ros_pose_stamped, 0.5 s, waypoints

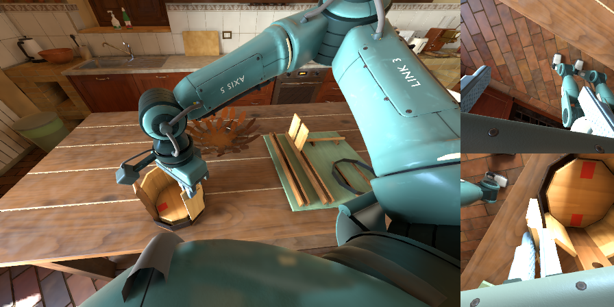R 331 -9 181, 0 0 -100, 84 54 0, 8. L 341 430 379, 0 1 -100, 1 -100 -1, 110. Base. Head -21 45. Camera 105 -29 509, 66 -26 -70, -36 -93 0
right_pose: {position: {x: 0.3307, y: -0.0088, z: 0.1812}, orientation: {x: -0.482, y: -0.876, z: 0.001, w: 0.001}}
right_gripper: {position: 0.0079}
left_pose: {position: {x: 0.3407, y: 0.4298, z: 0.3785}, orientation: {x: -1.000, y: -0.004, z: 0.001, w: 0.003}}
left_gripper: {position: 0.1100}
base: {forward: 0.0000, left: 0.0000, turn_left: 0.000}
head: {pan: -0.367, tilt: 0.780}

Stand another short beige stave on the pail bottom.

right_pose: {position: {x: 0.3461, y: 0.0022, z: 0.1697}, orientation: {x: -0.482, y: -0.876, z: 0.001, w: 0.001}}
right_gripper: {position: 0.0000}
left_pose: {position: {x: 0.3409, y: 0.4297, z: 0.3785}, orientation: {x: -1.000, y: -0.004, z: 0.001, w: 0.003}}
head: {pan: -0.365, tilt: 0.780}
